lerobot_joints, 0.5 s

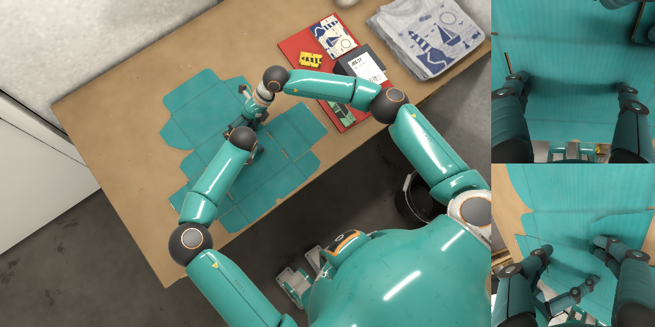R joints 85 36 -62 61 -79 66 -56, 605 -20 50, 1 53 -85, 0 -85 -53, 62, tips 0 -40 146, 12 38 147, -12 41 147. L joints 101 33 -91 78 -88 72 -23, 520 31 16, 1 1 -100, 1 -100 -1, 126, tips 0 76 145, 12 -74 146, -12 -74 146. Torso joints 449. Base. Camera 289 199 1112, 20 -15 -97, -61 -79 0
{"right_j1.pos": 84.9, "right_j2.pos": 35.8, "right_j3.pos": -62.4, "right_j4.pos": 60.5, "right_j5.pos": -78.9, "right_j6.pos": 65.9, "right_j7.pos": -55.7, "right_grip.pos": 49, "right_thumb_x.pos": 0.0, "right_thumb_y.pos": -39.6, "right_thumb_z.pos": 145.6, "right_index_x.pos": 11.5, "right_index_y.pos": 38.1, "right_index_z.pos": 146.5, "right_middle_x.pos": -11.5, "right_middle_y.pos": 41.0, "right_middle_z.pos": 147.0, "left_j1.pos": 100.9, "left_j2.pos": 33.3, "left_j3.pos": -91.0, "left_j4.pos": 78.5, "left_j5.pos": -87.9, "left_j6.pos": 71.7, "left_j7.pos": -22.9, "left_grip.pos": 100, "left_thumb_x.pos": 0.0, "left_thumb_y.pos": 76.2, "left_thumb_z.pos": 145.0, "left_index_x.pos": 11.5, "left_index_y.pos": -74.1, "left_index_z.pos": 146.3, "left_middle_x.pos": -11.5, "left_middle_y.pos": -74.3, "left_middle_z.pos": 146.3, "t1.pos": 448.5, "forward.pos": 0.0, "left.pos": 0.0, "turn_left.pos": 0.0}

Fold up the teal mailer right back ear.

{"right_j1.pos": 85.4, "right_j2.pos": 44.9, "right_j3.pos": -59.4, "right_j4.pos": 65.9, "right_j5.pos": -75.5, "right_j6.pos": 71.1, "right_j7.pos": -57.1, "right_grip.pos": 30, "right_thumb_x.pos": 0.0, "right_thumb_y.pos": -25.3, "right_thumb_z.pos": 144.6, "right_index_x.pos": 11.5, "right_index_y.pos": 25.0, "right_index_z.pos": 146.1, "right_middle_x.pos": -11.5, "right_middle_y.pos": 27.3, "right_middle_z.pos": 146.1, "left_j1.pos": 100.0, "left_j2.pos": 32.7, "left_j3.pos": -91.5, "left_j4.pos": 77.5, "left_j5.pos": -88.3, "left_j6.pos": 71.0, "left_j7.pos": -23.4, "left_grip.pos": 94, "left_thumb_x.pos": 0.0, "left_thumb_y.pos": 71.0, "left_thumb_z.pos": 147.0, "left_index_x.pos": 11.5, "left_index_y.pos": -68.2, "left_index_z.pos": 147.7, "left_middle_x.pos": -11.5, "left_middle_y.pos": -67.6, "left_middle_z.pos": 149.0, "t1.pos": 447.7, "forward.pos": 0.0, "left.pos": 0.0, "turn_left.pos": 0.0}
